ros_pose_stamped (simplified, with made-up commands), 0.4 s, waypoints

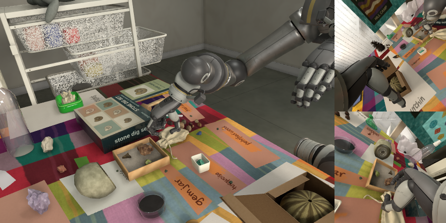R 803 -258 68, 1 0 -100, 93 -36 1, 17, tips 14 19 90, 14 60 92, 5 37 62, -8 34 56, -18 33 50. L 597 24 234, 0 0 -100, -100 0 0, 81, tips 13 10 103, 18 -89 104, 3 -90 105, -11 -90 102, -24 -88 86. Camera 1080 311 475, -40 -79 -47, -86 50 -9
right_pose: {position: {x: 0.8032, y: -0.2576, z: 0.0679}, orientation: {x: 0.825, y: 0.565, z: 0.003, w: 0.002}}
right_gripper: {position: 0.0171}
right_thumb: {thumb_x: 0.0137, thumb_y: 0.0185, thumb_z: 0.0903}
right_index: {index_x: 0.0138, index_y: 0.0598, index_z: 0.0918}
right_middle: {middle_x: 0.0052, middle_y: 0.0366, middle_z: 0.0623}
right_ring: {ring_x: -0.0082, ring_y: 0.0336, ring_z: 0.0556}
right_little: {little_x: -0.0180, little_y: 0.0325, little_z: 0.0502}
left_pose: {position: {x: 0.5971, y: 0.0241, z: 0.2344}, orientation: {x: 0.707, y: -0.707, z: 0.000, w: 0.000}}
left_gripper: {position: 0.0806}
left_thumb: {thumb_x: 0.0127, thumb_y: 0.0103, thumb_z: 0.1033}
left_index: {index_x: 0.0177, index_y: -0.0890, index_z: 0.1043}
left_middle: {middle_x: 0.0034, middle_y: -0.0895, middle_z: 0.1052}
left_ring: {ring_x: -0.0105, ring_y: -0.0901, ring_z: 0.1021}
left_little: {little_x: -0.0236, little_y: -0.0879, little_z: 0.0857}

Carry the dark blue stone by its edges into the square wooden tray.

right_pose: {position: {x: 0.7315, y: -0.2740, z: 0.0678}, orientation: {x: 0.930, y: 0.367, z: 0.001, w: 0.003}}
right_thumb: {thumb_x: 0.0138, thumb_y: 0.0186, thumb_z: 0.0903}
right_index: {index_x: 0.0138, index_y: 0.0599, index_z: 0.0918}
right_middle: {middle_x: 0.0053, middle_y: 0.0367, middle_z: 0.0619}
right_ring: {ring_x: -0.0082, ring_y: 0.0333, ring_z: 0.0558}
right_little: {little_x: -0.0178, little_y: 0.0326, little_z: 0.0502}
left_pose: {position: {x: 0.5972, y: 0.0241, z: 0.2344}, orientation: {x: 0.707, y: -0.707, z: 0.000, w: 0.000}}
